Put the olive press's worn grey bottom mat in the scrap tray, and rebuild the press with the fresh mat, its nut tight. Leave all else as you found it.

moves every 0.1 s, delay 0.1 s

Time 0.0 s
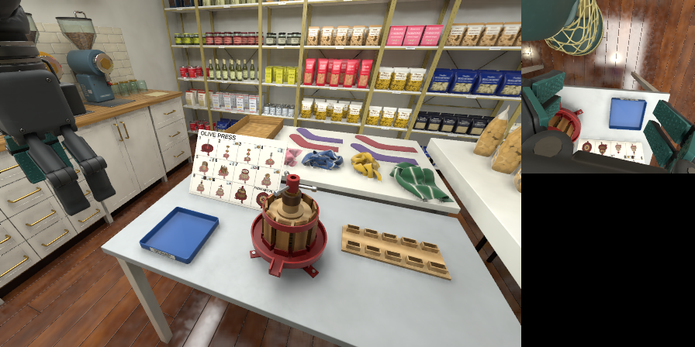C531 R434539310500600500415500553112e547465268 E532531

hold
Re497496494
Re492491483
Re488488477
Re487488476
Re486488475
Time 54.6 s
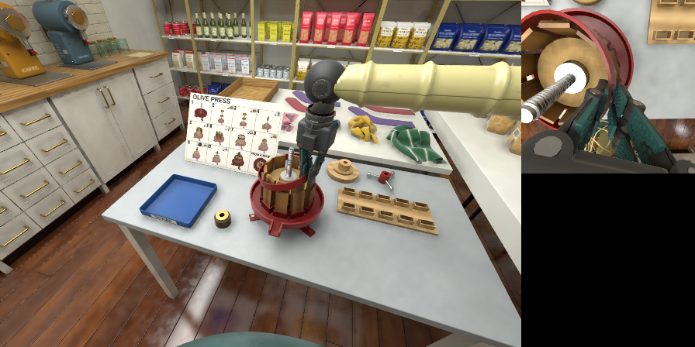C540 R533588364501600500582499442009e641526310 E511540

R499500501501500501495
hold
hold
hold
hold
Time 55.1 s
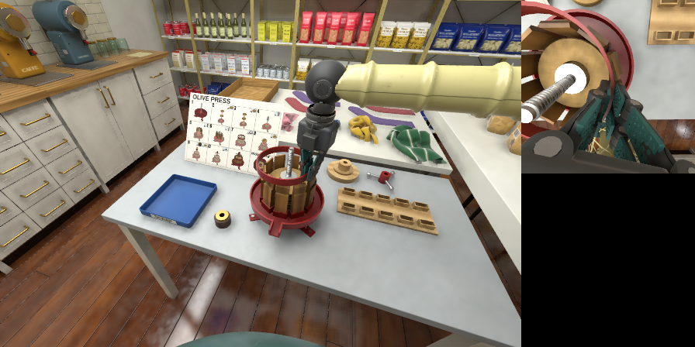C540 R533588364500600500582500442006e641526310 E511540

R505495496
R510488493
R508476494
R503464497e501488492
R500453500e498485493
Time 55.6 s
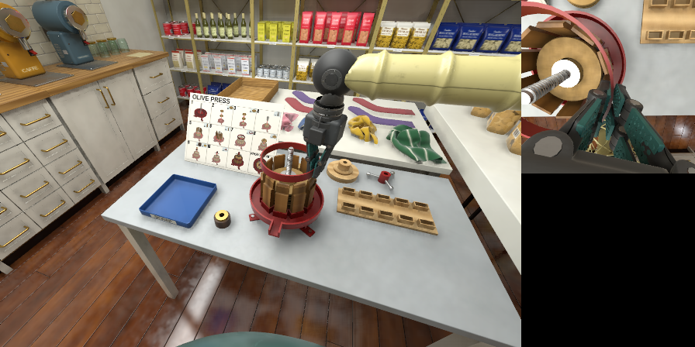C540 R536578362500600500582500442006e643522305 E511540

R501448500e496481492
R505447497e498480488
R511453493e503484484
R524476485e517497477
R536502477e531511470
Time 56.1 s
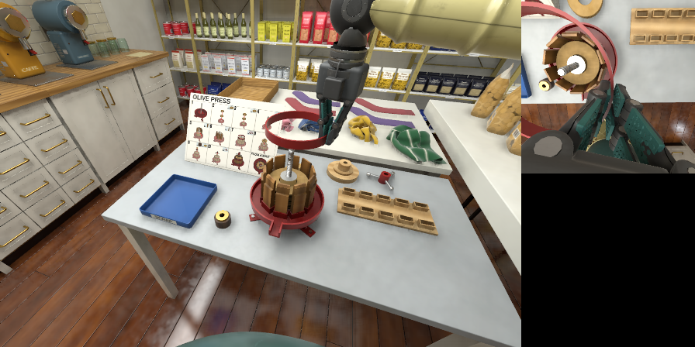C540 R543555358500600500582500442006e646515297 E511540

R541520475e535520468
R540526476e535524467
R537528476e532525467
R537528475e532526464
R538528475e530528463
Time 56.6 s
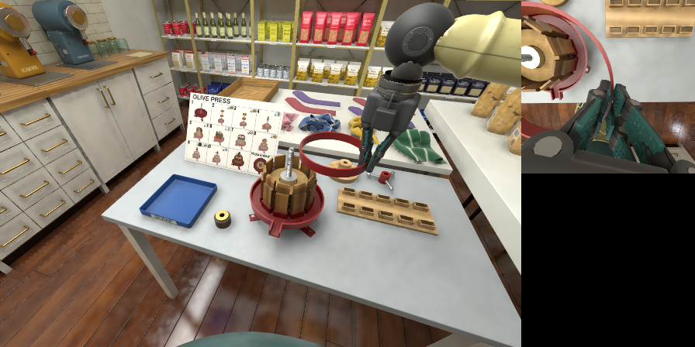C540 R564569345500600500582500442006e664527279 E511540

R538528476
R537528476
R537527476
R538526476
R538527476e519533454
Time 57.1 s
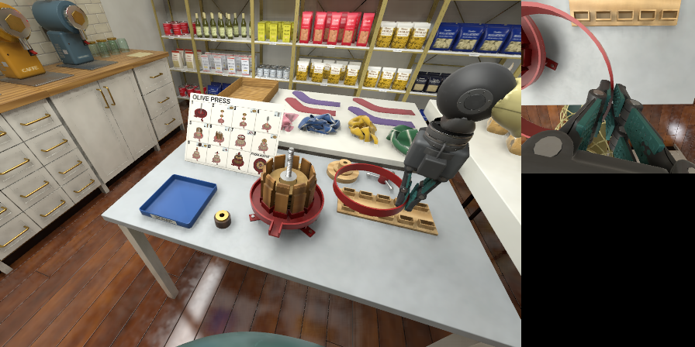C540 R586585331500600500582500442006e678543255 E511540

R537527476e516535454
R537528476
R538527476
R538527476
R537527476
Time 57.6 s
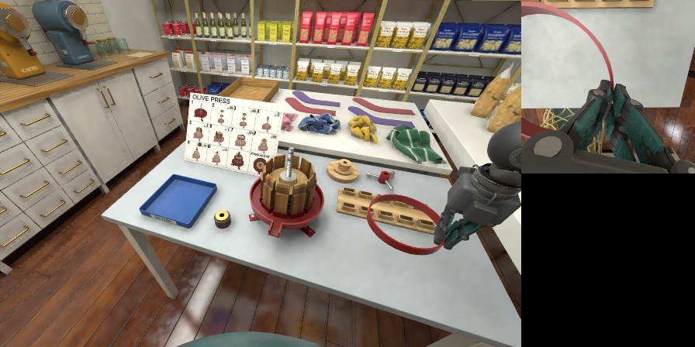C540 R608601318500600500582500442006e685561227 E511540

R537528476
R535531478
R529535481
R517541488
R507545495
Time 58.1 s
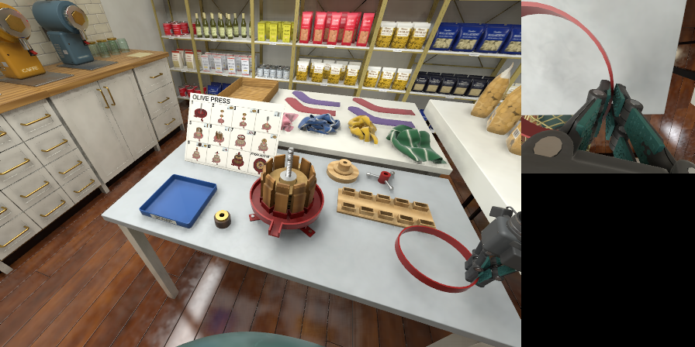C540 R625621308500600500581500442006e684575203 E511540

R501539499
R499530500
R498521500
R498514501
R499507501
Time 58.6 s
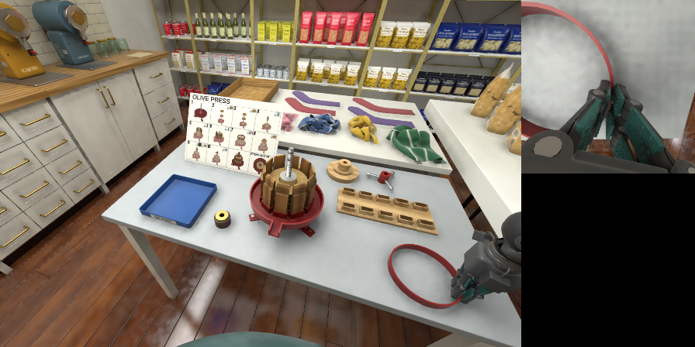C540 R626638308500600500581500442006e684577202 E511540

R499501500
hold
hold
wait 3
R499498501
hold
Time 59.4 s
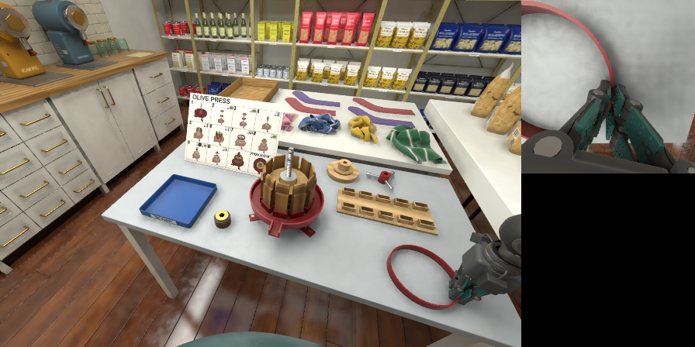C540 R625638308500600500582500442006e684577202 E511540

R499499500
hold
hold
R499500500500500500520
hold
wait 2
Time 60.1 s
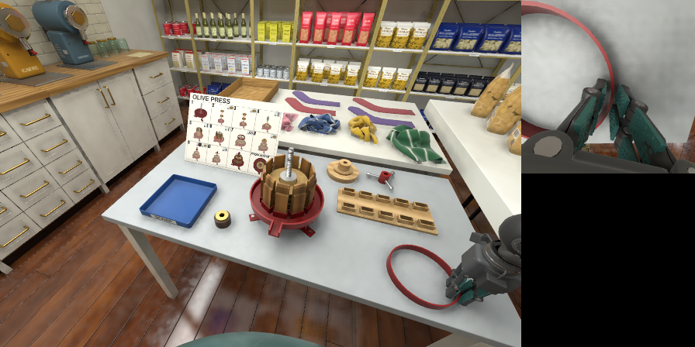C540 R625638308500600500581500442026e684577202 E511540

hold
hold
R499486501
R497474503
R485470512500497500500
R471472522499494500500
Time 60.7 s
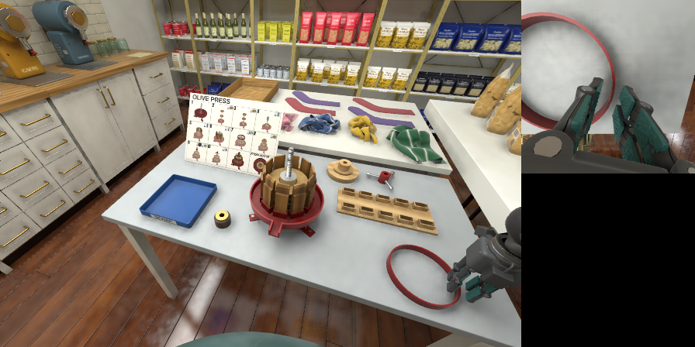C540 R622629310500600501582501443026e685575206 E511540

R464474528499493500500
R462477529500493500500
R461477528500493500500e498476558
R461477530500492500500
R461478531500492501500
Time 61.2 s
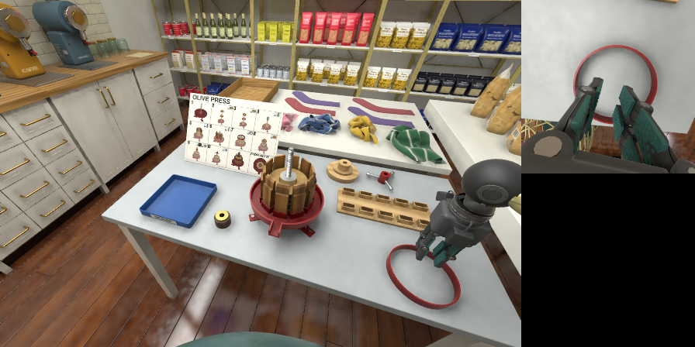C540 R602616326501600500590499456026e684560238 E511540

R461477529500493501503
R461477529500493500500
R461477530500492500500e483477551
R462478530501492501500e480481548
R462478529501493501500e477478546
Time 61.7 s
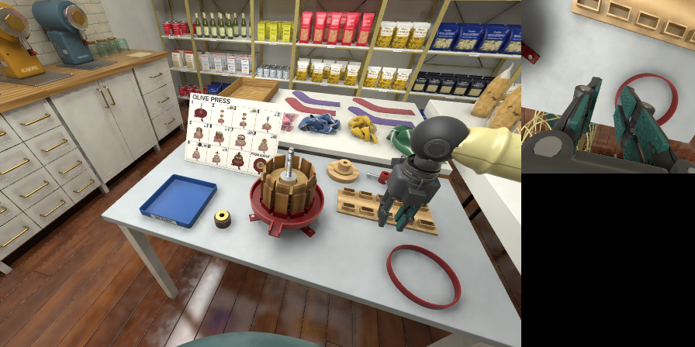C540 R580603342500600500595500469029e675546268 E511540

R462477529500493500500e475477545
R461477530500492500500e473480544
R461477530501492501500e472482541
R461477529501493501500e470482539
R461478529500493500500e469483538
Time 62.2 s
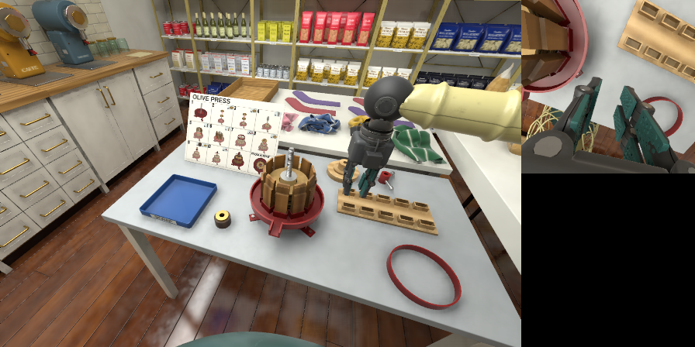C540 R558590358500600500599500483029e659535292 E511540

R461478530500492500500e467485537
R462481530501492500500e467487534
R464485528501492501503e468490531
R475501518501493501500e480499521
R488515508501495500500e491506512
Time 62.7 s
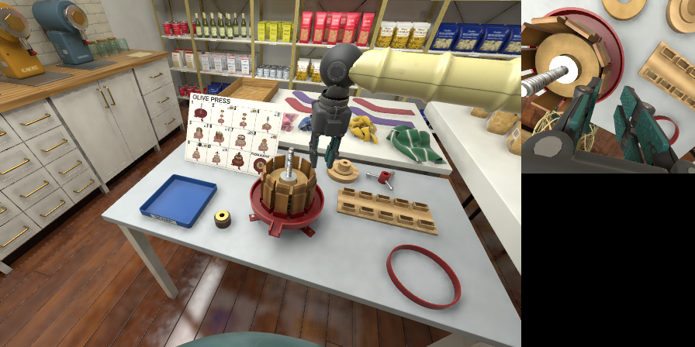C540 R539583373500600500600500498032e643529310 E511540

R497514502501497500500
hold
hold
hold
hold
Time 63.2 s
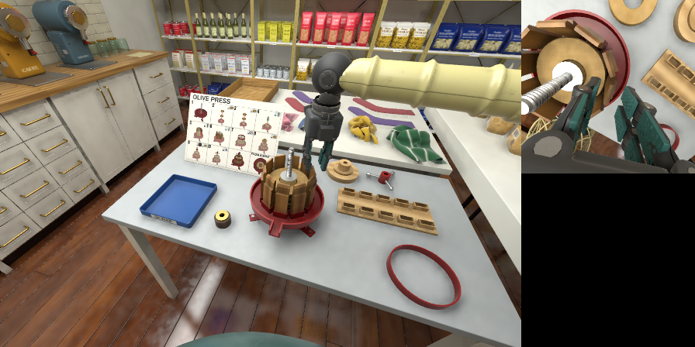C540 R538586373500600500600500501032e642530311 E511540

hold
hold
R500500500
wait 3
R500507499
R501514498
R500516499
